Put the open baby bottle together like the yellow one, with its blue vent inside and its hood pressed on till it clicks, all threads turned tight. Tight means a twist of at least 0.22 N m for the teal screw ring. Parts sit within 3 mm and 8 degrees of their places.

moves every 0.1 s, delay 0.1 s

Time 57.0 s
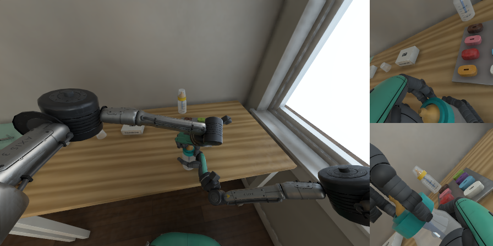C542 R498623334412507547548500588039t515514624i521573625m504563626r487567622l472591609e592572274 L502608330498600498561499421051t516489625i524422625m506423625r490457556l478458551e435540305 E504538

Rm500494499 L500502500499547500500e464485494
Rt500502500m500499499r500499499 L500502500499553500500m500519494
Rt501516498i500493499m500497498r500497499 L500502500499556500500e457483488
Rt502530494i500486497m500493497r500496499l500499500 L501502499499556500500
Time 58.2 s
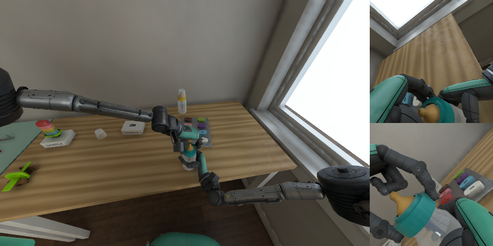C542 R498623333412507548548499588023t516524622i521566623m504558624r488565621l472589609e591572274 L503608330497600501405498468051t517488625i524422625m506423625r490457556l478458551e409525297 E504538

L499502498499538500500e497545500
L499503498499541500500
L499502499499546500500
Rl500498500 L499502499499551500500
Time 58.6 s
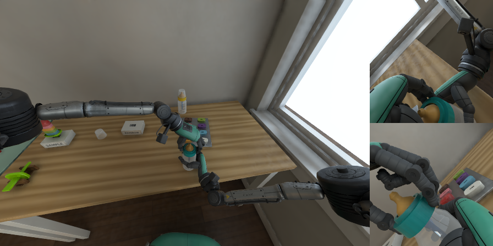C542 R498623334412507548548500588023t515524622i521566623m504558624r488565621l473589609e591573275 L503609330499600502402498519051t517488625i524422625m506423625r490457556l478458551e412540299 E504538

L499502499499549500500
L498502499499542501500
Ri499488498m501491497l500498500 L498502499499528501500t501462490
hold
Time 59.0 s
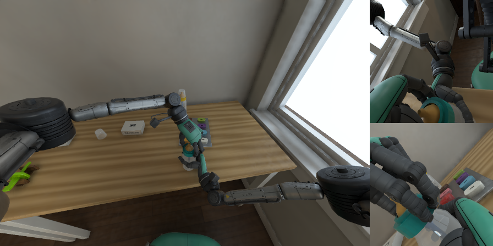C542 R498623334412507548548500588023t515524622i521566623m504558624r488565621l473586609e591573274 L503609330501600501431499572051t517488625i524422625m506423625r490457556l478458551e424545303 E504538

hold
Ri500486497l500498500
hold
L500500500500500500500
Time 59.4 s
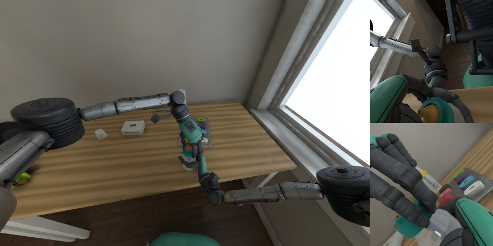C542 R498623334412507548548500588024t515524622i521567624m504558624r488565621l473583609e591573275 L503609330501600501435500576051t516488625i524422625m506423625r490457556l478458551e425545303 E504538

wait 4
L500500500500500500500
hold
hold
hold
L499501499t501476496i498512498m500512497
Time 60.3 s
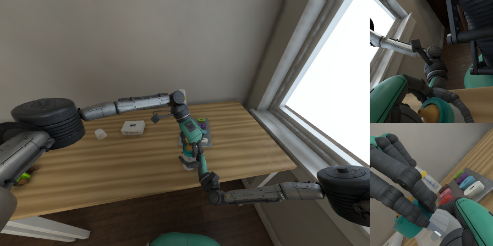C542 R498623334412507548548500588024t515524622i521567624m504558624r488565621l473583609e591572274 L503609330501600500435500576051t516488625i524422625m506423625r490457556l478458551e425545303 E504538

L498502499501499501500t500496500i500502500m500502500
L498502499t500501500i500499500m500499500
L498502499501497501500t500501500i500498500m500499500
L499502500500495500500t500501500i500498500m500498500
L499501500500490500500t501502500i500498500m500498500
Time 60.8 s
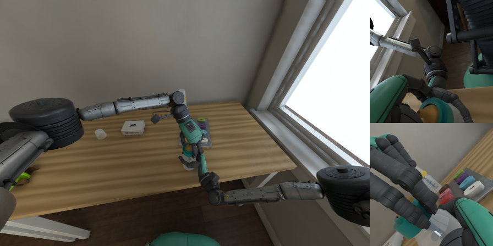C542 R498623334412507548548500588024t515524622i521567624m504558624r488565621l473583609e591572274 L503609329500600501432499574055t515491624i524420625m506420625r490457556l478458551e423545302 E504538

Ri499487497r500494498l499498500 L500500500501481500500t500506500i500494500m500493500r500501502l500501502
L500499501501470500500i500492500m500490500r500503504l500501503e475494492
L500499501501458500500t500503500i500494500r500503505l501502506
L499499501501451500500m500498500r500501506l500501504
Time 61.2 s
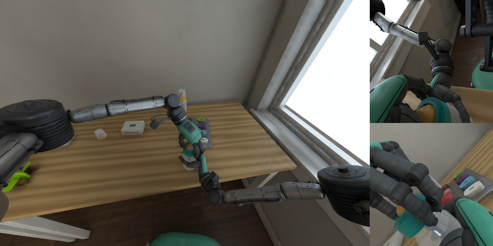C542 R498623334412507547548500588024t516524622i521567624m504558624r488564621l472582609e591572274 L503610330499600502413498550068t515496625i524413625m506412625r490459559l478459553e414543299 E504538

Rt501526493l500498500 L500499500501452499500t500499500r500500504e472482488
L500499500501456499500r500499503l500500502
L500499500500459499500r500500502
L500499500500461499500r500500502l501500502e491492495
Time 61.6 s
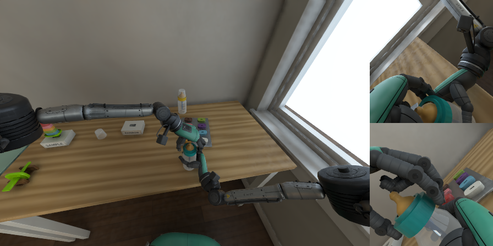C542 R498623334412507547547500588024t516524622i521567624m504558624r488564621l472580609e592572274 L502609330497600502402498481068t515495625i524412625m506411625r490459564l478460557e406536296 E504538

L501499500500463499500e493513495
L500500500501461500500r500500501e495531494
L499500501501454500500l500501501
L499498502502447500500
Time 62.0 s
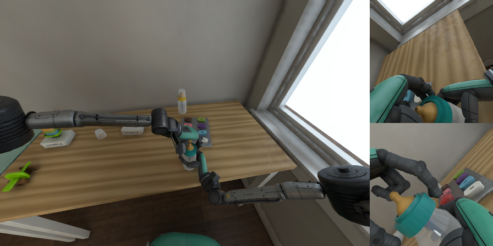C542 R499623334412507547548500588024t516524622i521567624m504558624r488564621l472580609e592572274 L502610330497600500426498433068t515495625i524412625m506411625r490460566l478460559e405544294 E504538

L500499502502444499500
L500499501501447499500
L499500501501454500500l501500500e533514513
L499499500501465501500
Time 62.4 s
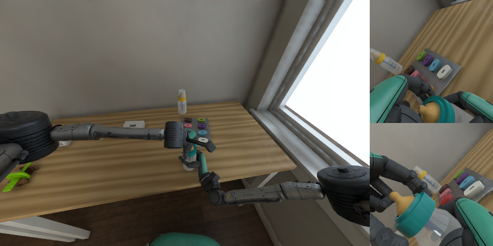C542 R498623334412507547548500588024t516524622i521567624m504558624r488564621l472580609e591572274 L502609330498600500481500402068t515495625i524412625m506411625r490460566l478461559e415551298 E504538

L499500500500481501500
hold
Rt500526493l501499500
L500500499500500501500
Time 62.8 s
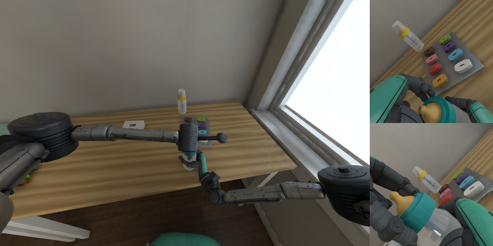C542 R498623334412507547548500588024t516524622i521567624m504558624r488564621l472580609e591572274 L502609330498600500504500400068t515495625i524412625m506411625r490460566l479461559e419552299 E504538

hold
hold
L501500500500501500500t500499500i500502500m500502500
L502500500500501499500t500496500i500505500m500505500
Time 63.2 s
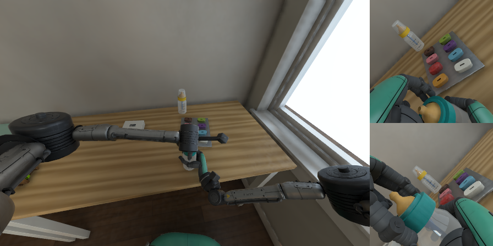C542 R498623334412507547548500588024t515524622i521567624m504558624r488564621l473580609e591572274 L502609330497600500504500400068t515495625i524412625m506411625r490460566l479461559e419552299 E504538

L502500500500501499500m500505500
L502499500500501499500t500496500i500505500m500505500
L501499500500502499500t500496500i500505500m500505500
L501499500500503499500t500496500i500505500m500505500
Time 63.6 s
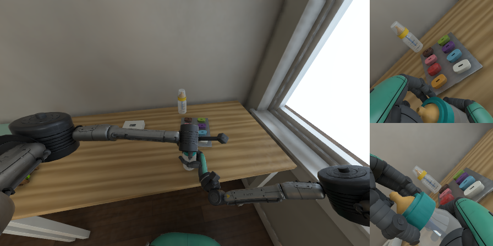C542 R498623334412507547548500588024t515524622i521567624m504558624r488564621l473580609e591572274 L503609330498600500503500400059t515491625i524418625m506417625r490460566l479461559e419552299 E504538

L500500500500506499500t500501500i500505500m500505500
L500500500500510499500i500505500m500505500
L500500500500519500500t500492499i499503499m500503499
L500500499499530500500t500476497i499508499m500508498r500500497l500499498e477489492
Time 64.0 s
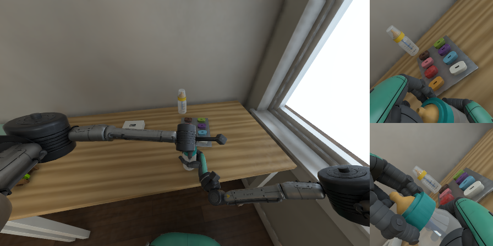C542 R498623334412507547548500588024t515524622i521567624m504558624r488564621l473580609e591572274 L503609331499600500492500400055t516492625i524422625m506422626r490460566l479461559e415551298 E504538

Rt500526494l499499500 L500500498499545501500t501462492i498515497m500514496l500500497
L499500498499554500500t502462491i498518497m500516495r500500497
L499501499499554500500t502461490i498521496m499520494r500500497l501499498e479477492
L499500499499548499500r500500497l501499498
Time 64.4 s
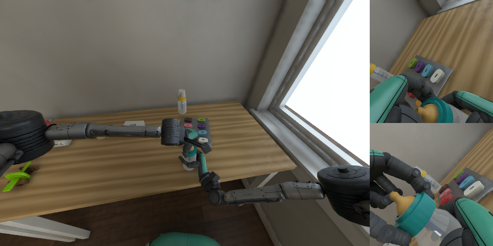C542 R498623334412507547548500588024t515523623i521567624m504558624r487564621l472580609e591572274 L503610330498600500436498423051t516488624i524422625m506422625r490460563l479461557e405545294 E504538

L500500500499544500500l501499498
L500501500499542500500t501462490r500500497l500500498
L499500500499542500500
L499501499499542500500r500499497l500500498
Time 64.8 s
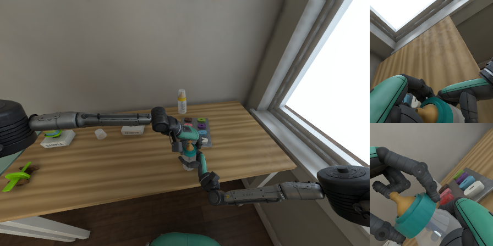C542 R498623334412507548548500588024t515523623i521567624m504558624r487564621l472579609e591572275 L503609330499600500404499473050t516488625i524422625m505422625r490460560l479460554e405541295 E504538

L499501499499546500500e520510510
L499501499499550501500
L499501500499555501500r500499498l500499499
L499501500498559501500e549508518
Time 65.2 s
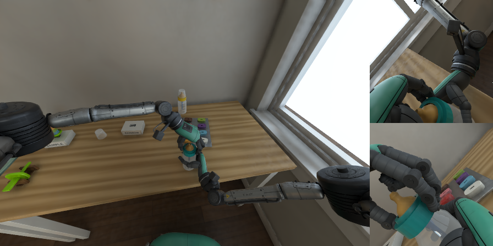C542 R498623334412507548548500588025t515523623i521567624m504558624r487564621l472579609e591572275 L503610330499600501407499536050t516488625i524422625m505422625r490459557l479460552e415546299 E504538

L498501500499562501500
L498501500499562502500t500462490r499498499l500499499
L499500500500555502500e555497509
L499500500500545502500
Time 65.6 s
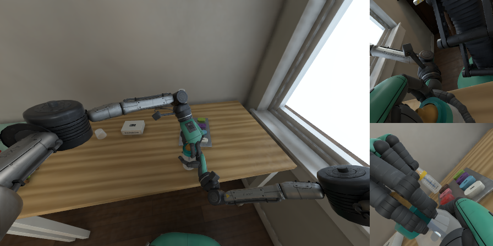C542 R498623334412507548548500588024t514523623i521567624m504558624r487565621l472580609e591572274 L503609330500600500464501593050t515488624i524422625m505422625r490457556l478458551e436547304 E504538

L499500500500529502500
L498500500500514502500
L499500500
hold
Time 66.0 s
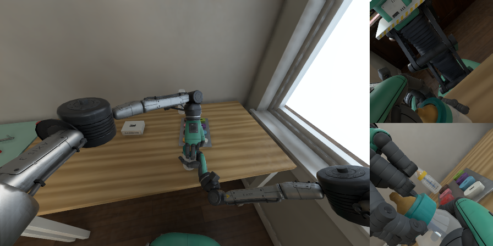C541 R498623334412507548548500588024t514523623i521567624m504558624r487565621l472580609e591572275 L503610330499600499498501600050t513488624i523422625m505422625r490457556l478458551e444546305 E504538

hold
L500500500501499500500t502474495i499513498m501513497
Rt503527493m500492496 L500500500501498500500t500494500i500503500m500503500
L499500500501497500500t500501500i500499500m500499500
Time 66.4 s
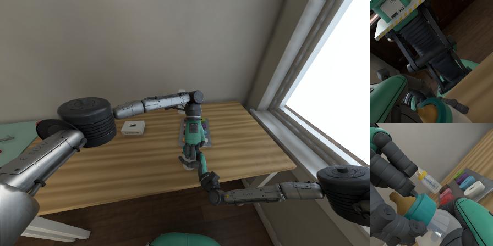C542 R498623334412507547548500588024t514523622i521567624m504558624r487565621l472580609e591572275 L503610330499600499497501600052t513488624i524422625m506421625r490457556l478458551e443546305 E504538

L499500500500497500500t500501500i500499500m499499500
L500500500500494500500t501501500i500498500m500499500
L500500500500490500500t501502500i500498500m500498500
L500500500501480500500t501506500i500493500m500494500r500501502l500501501e482499500
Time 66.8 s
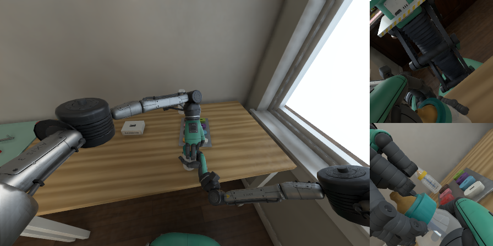C542 R498623334412507547547500588024t515524622i521567624m504558624r487564621l472580609e591572274 L502610330499600499489501599056t513490624i524420625m505418625r490457556l478458551e442547305 E504538

Rt501526494m501492497l500499500 L500500500501470500500t501507500i500491500m501490500r501504504l501502505
L500500500501456500500t501504500i500494500m501492500r500501505l500501503
L501500499500445499500t501501500m501498500r500501503l501502506e446502489
L500499499500438499500t501499500r500499505
